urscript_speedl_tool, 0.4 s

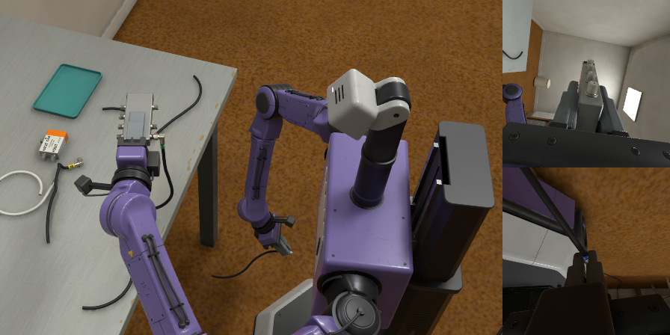R 170 1764 1102, 51 85 -13, 11 9 99, 7. L -176 941 856, -3 0 100, 0 -100 0, 24. Camera 2049, 3 78 63, 100 -4 0

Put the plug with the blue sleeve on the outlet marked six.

speedl(in_tool([-0.046, -0.008, -0.077, 0.00, 0.00, 0.00]), a=5) # right
rq_move(255) # right
speedl(in_tool([0.000, 0.000, 0.000, 0.00, 0.00, 0.00]), a=5) # left
rq_move(254) # left
